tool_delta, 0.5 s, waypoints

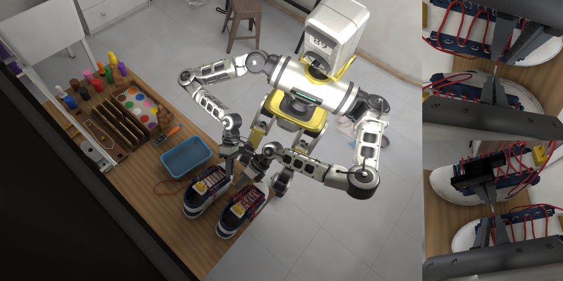R 124 973 396, 1 69 -72, -53 -61 -60, 13. L 158 985 348, -50 79 -36, 52 61 60, 3. Base. Camera 1859, 5 87 49, 100 -5 0

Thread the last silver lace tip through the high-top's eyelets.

R509500509501508500500 L507502482500500501497 B500500500
